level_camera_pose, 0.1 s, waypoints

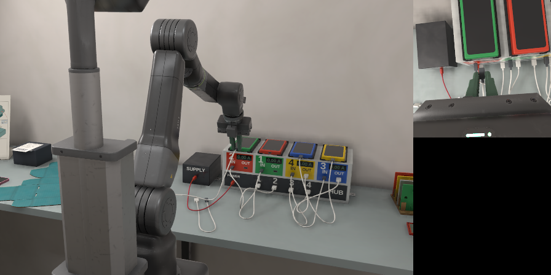R 111 458 1531, 13 91 39, 95 0 -32, 11. Base. Camera 641, 0 27 96, 100 -1 0
R528615633513591539595500468011 B500500500

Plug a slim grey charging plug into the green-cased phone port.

R529619635513591539595500468000
